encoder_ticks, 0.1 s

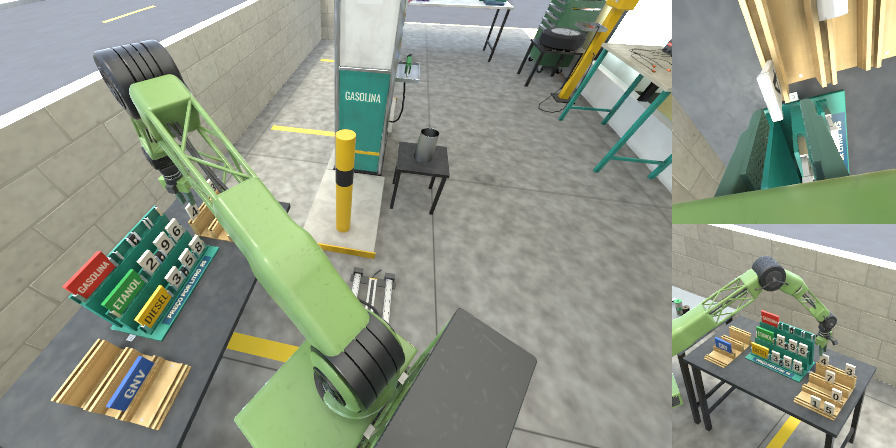R joints 4 59 83 1 39 -123, 992 -64 175, 0 1 -100, -88 -48 0, 34. Torso joints 815. Base. Camera -8 135 966, 44 -50 -75, -75 -66 0
2093,2714,2991,2056,2490,646,34,815,0,0,2048

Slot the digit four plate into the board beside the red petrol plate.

2094,2743,2965,2054,2484,647,34,815,0,0,2048
